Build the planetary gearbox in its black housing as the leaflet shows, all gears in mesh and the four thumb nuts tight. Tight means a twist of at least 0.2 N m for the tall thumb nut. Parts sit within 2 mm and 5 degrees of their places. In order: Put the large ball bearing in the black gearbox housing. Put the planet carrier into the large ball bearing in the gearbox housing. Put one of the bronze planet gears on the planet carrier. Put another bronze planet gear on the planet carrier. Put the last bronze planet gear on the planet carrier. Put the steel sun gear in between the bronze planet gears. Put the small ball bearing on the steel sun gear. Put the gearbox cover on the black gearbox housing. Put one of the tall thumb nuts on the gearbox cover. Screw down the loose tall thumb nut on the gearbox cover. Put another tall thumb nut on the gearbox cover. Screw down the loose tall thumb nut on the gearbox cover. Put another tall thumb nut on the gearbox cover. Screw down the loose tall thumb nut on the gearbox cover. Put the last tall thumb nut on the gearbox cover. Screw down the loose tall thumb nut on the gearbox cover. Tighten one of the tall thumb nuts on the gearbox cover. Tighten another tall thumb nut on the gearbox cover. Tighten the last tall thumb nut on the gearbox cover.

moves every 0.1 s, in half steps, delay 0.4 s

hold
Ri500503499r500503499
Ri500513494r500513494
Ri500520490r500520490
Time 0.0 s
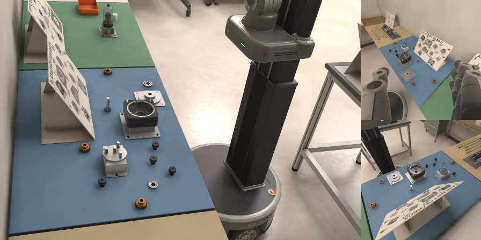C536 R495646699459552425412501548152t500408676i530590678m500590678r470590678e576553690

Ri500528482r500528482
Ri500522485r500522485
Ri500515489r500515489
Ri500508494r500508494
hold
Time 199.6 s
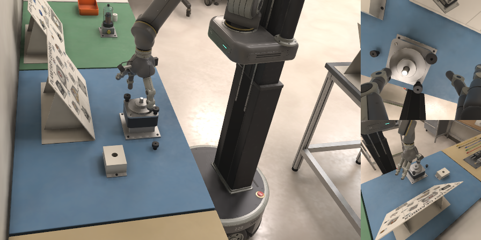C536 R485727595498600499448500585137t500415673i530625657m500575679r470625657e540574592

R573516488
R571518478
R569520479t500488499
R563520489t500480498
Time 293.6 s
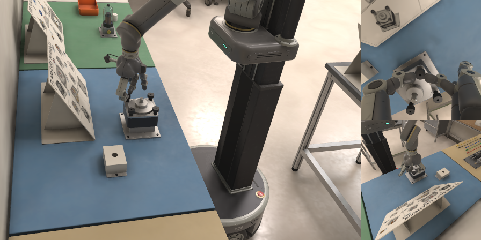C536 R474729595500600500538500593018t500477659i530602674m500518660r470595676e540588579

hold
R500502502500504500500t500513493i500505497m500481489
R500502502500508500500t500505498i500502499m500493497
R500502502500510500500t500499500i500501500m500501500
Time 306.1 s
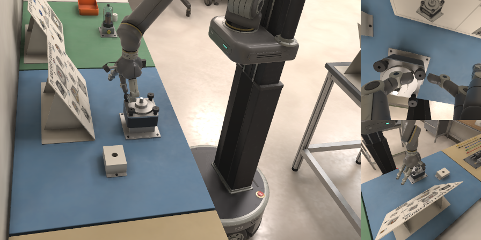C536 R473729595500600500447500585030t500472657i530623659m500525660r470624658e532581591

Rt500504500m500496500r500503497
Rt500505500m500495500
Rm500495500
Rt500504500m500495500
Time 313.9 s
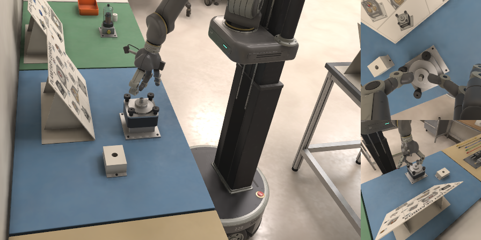C536 R484720589478596485536522591030t500472658i530623659m500525660r470625657e546566598

R520500489503498494500
R510498492505498493500e490490521
R508498489505498493500e496494513
R515498486506498491500
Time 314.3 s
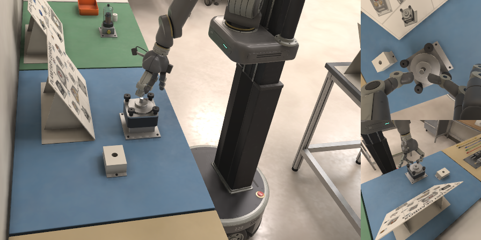C536 R490720585473594481533528590030t500472658i530623659m500525660r470625657e550565598

R512498490506498491500e499498504
R509500493506498491500e508504489
R510500492506500491500e519510473
R514500490508500491500e526512466
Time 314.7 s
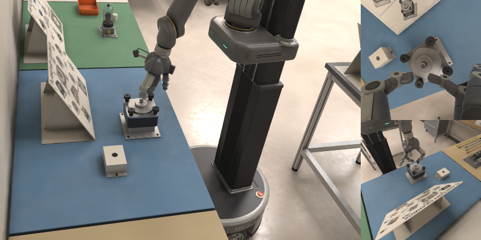C536 R492720583478596484533523592030t500472658i530623659m500525660r470625657e549564600

R514500490508498491500
R512500490508498491500
R514500492508498491500
R519514487510498488500
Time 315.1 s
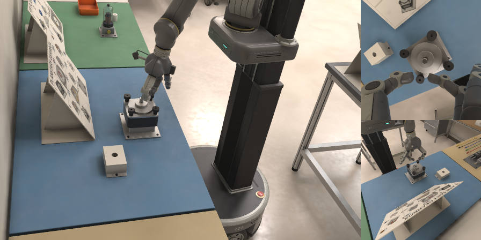C536 R495720582485598488534516593030t500472658i530623659m500525660r470625657e551564598

R523536484513498482500
R515544486511498486500
R507542493
R502524500
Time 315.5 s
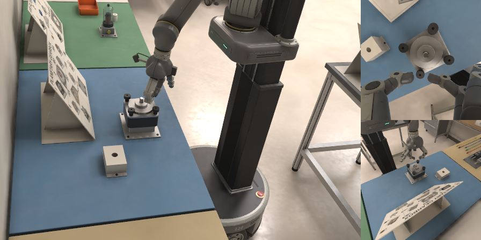C536 R498720580492599494533508594030t500472658i530623659m500525660r470625657e556567592

hold
R500500500
hold
hold
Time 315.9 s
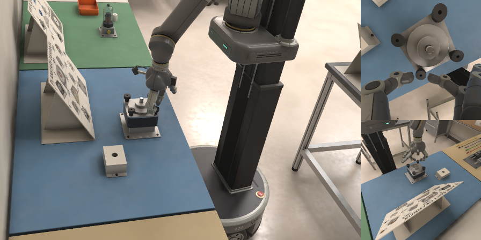C536 R501729578500600500533500594030t500472658i530623659m500525660r470625657e555576582

hold
hold
R500498500500504500500t500506500i500502498m500495500
R502498500500506500500
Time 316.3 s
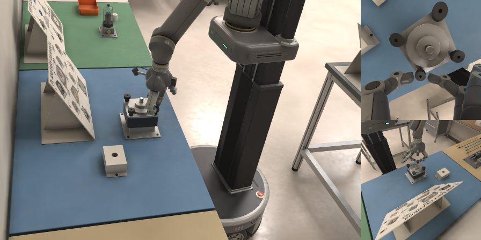C536 R501729578500600500533500594030t500472658i530623659m500525660r470625657e554577582

R502500498500508500500m500495500
R500500498500508500500t500504500m500495500
R500500500500508500500t500498500m500495500
R500500502500510500500t500498500m500499500
R500500500500520500500t500504497i500501499m500491496r500497503
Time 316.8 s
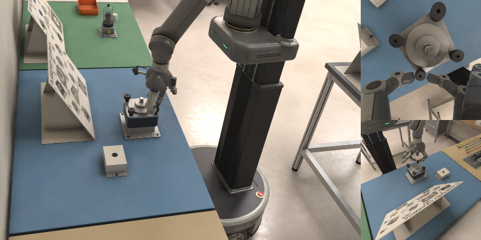C536 R502729578500600500536500593022t500476658i530622659m500522660r470625657e555577582

R500500498500532500500t500511494i500497502m500483490r500493506
R500500498500540500500i500495504r500493506
R500500498500546500500t500512494i500495504m500481489r500492506
R500500498500550500500i500497502m500480489r500492506
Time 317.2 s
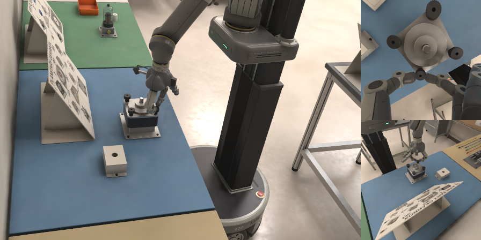C536 R502729578500600500541500591019t500476658i530622659m500519660r470625657e556577581

R500500498500550500500t500513494i500498501r500492506
R502500498500544500500t500513493m500478488r500492505
R502500498500534500500i500501499m500478487r500493504
R500502498500522500500t500514492i500503498m500477486r500494503
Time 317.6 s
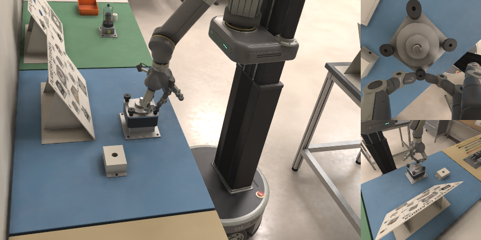C536 R502729578500600500569500572018t500478658i530613666m500519660r470616664e560580578

R500502498500514500500m500476486r500493504
Ri500503498m500475485r500492504
hold
Rt500515491i500501499m500474484r500494503
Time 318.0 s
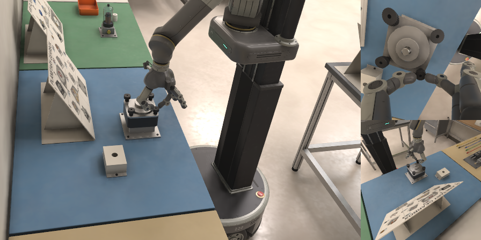C536 R502729577500600500587500549018t500478658i530606671m500519661r470607670e563582575

hold
R500502498500504498500
R500502498500516498500
R500502498500528500500i500504498r500498501
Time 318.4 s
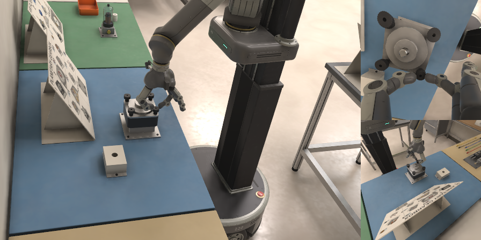C536 R502729577500600500589500546018t500478658i530607671m500519661r470599674e563582575

R500502498500536500500
R500502498500538500500
R500502500500534500500
R500502502500530500500t500516491i500499501
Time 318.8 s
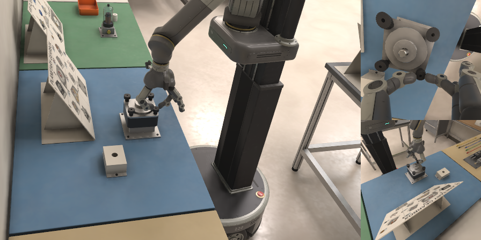C536 R502729577500600500592500539018t500478658i530604673m500519661r470596676e564583574

R500502500500522500500
R500502502502512500500
R500502502i500501500
hold
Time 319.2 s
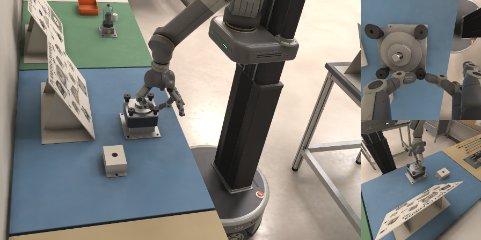C536 R502729577500600500598500518018t500478658i530608670m500519661r470595676e566585572

hold
R500502502500512500500
R500502502500522500500
R500502500500524500500
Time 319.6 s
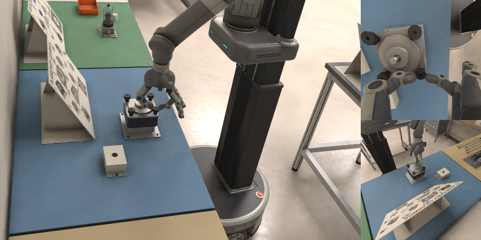C536 R502729577500600500600500508018t500478658i530607671m500519661r470595676e568586571

R500502500500520500500
R500502500500516500500
R500502502500510500500
hold
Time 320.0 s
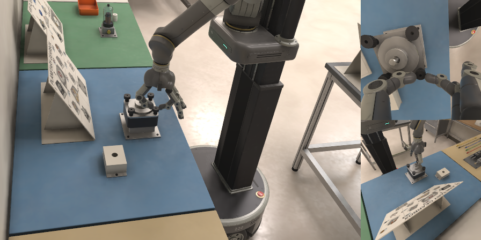C536 R502729577500600500600500500018t500478659i530607671m500519661r470595676e569587570

hold
Rt500508496m500486493
Rt500499500i500501500m500499500
Rt500498500m500501500
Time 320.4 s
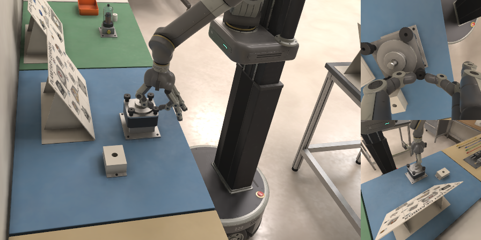C536 R502729577500600500599500489018t500478659i530607671m500519661r470595676e570588569

Rt500497500m500503500
R500500500500502500500t500496500i500501500m500505500
R500500500t500495500i500505497m500508500r500509496
Ri500511492m500505500r500517491
Ri500511492r500519489
Rt500499500i500506495r500515490
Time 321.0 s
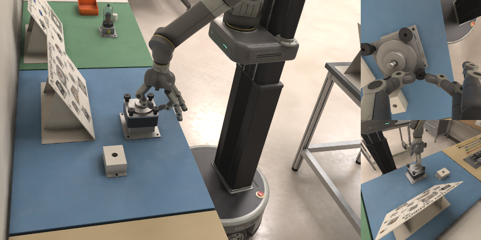C536 R502729577500600500599500489020t500476658i530607671m500519660r470595676e570588569

Ri500505496r500513490
Ri500506495r500511491
Rt500501500i500507494
hold
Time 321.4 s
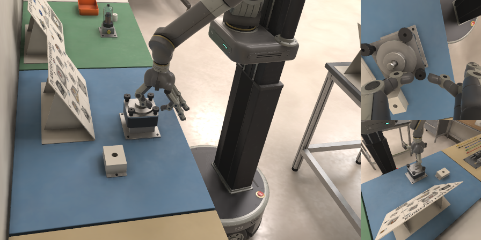C536 R502729577500600500599500488030t500472658i530614666m500526661r470609669e570588569

Rr500502498
hold
R500486500
R500464500
